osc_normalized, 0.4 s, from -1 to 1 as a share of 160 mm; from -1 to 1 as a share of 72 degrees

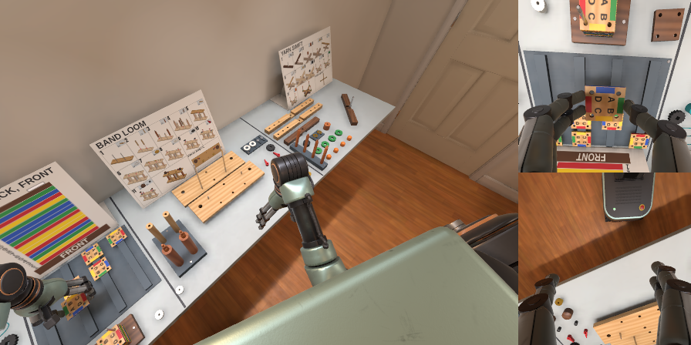R 393 -216 135, 0 0 -100, 0 100 0, 126, tips 0 -75 146, 12 74 147, -12 74 147. L 384 395 100, 0 1 -100, -38 93 0, 51, tips 0 34 146, 12 -34 146, -12 -33 146. Base. Camera 121 -27 787, 56 -23 -80, -38 -92 0

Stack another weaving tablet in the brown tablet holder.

[0.000, 0.000, 0.000, 0.000, 0.000, 0.000, -1.00, 0.000, 0.000, 0.000, 0.000, 0.000, 0.000, 0.000, 0.000, 0.000, -0.500, -0.280, 0.076, -0.002, -0.001, -0.008, 0.43, 0.000, 0.000, 0.000, 0.000, 0.000, 0.000, 0.000, 0.000, 0.000, 0.000, 0.000, 0.000]
